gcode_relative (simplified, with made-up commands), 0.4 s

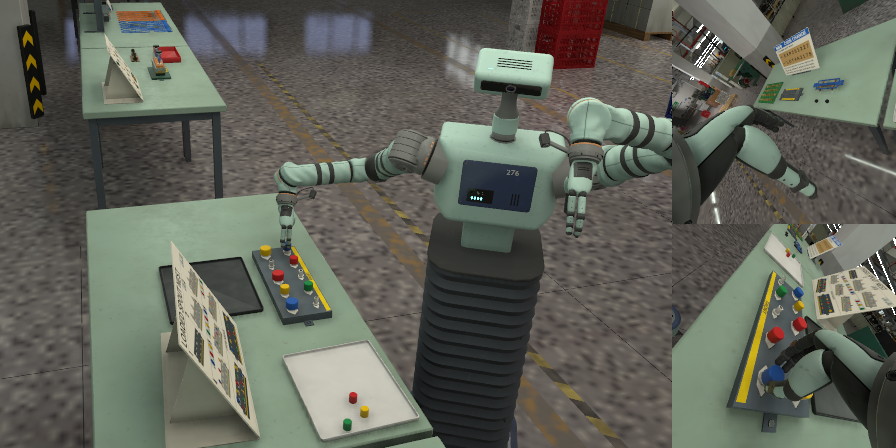R -3 -588 59, 0 -1 -100, 99 12 0, 24, tips 13 19 105, 18 56 106, 3 55 106. L 522 120 484, 0 0 -100, -100 0 0, 81, tips 13 10 103, 18 -89 104, 3 -90 105. Base. Camera 1806 -103 1056, -88 -16 -44, -20 98 4

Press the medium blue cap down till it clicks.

T1 G91 G1 X-18.8 Y-1.9 Z12.2 A0.0 B0.0 C0.0 S32.9
T1 M100 (thumb) -0.1 -1.7 0.0
T1 M100 (index) 0.0 5.5 0.0
T1 M100 (middle) 0.0 5.2 0.0
